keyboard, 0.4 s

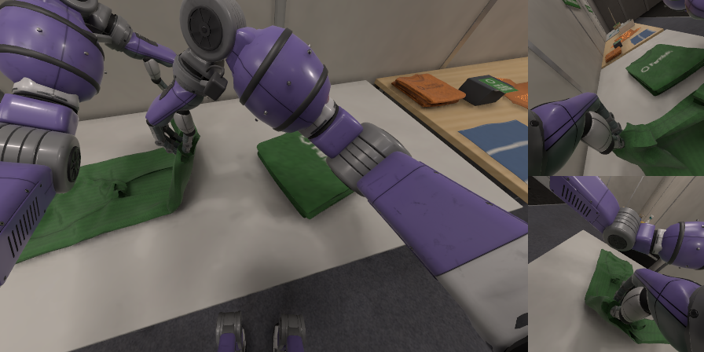R -165 267 266, 0 100 0, -100 0 -8, 1, tips 15 49 122, 20 66 124, 4 64 125, -13 62 122. L -241 258 466, 0 100 0, -87 0 -50, 0, tips 15 -35 125, 22 -50 125, 7 -50 127, -13 -47 122. Base. Head 0 54. Camera 1253, 0 81 59, 100 0 0

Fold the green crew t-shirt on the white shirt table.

R> x1 B -10 23 0.0
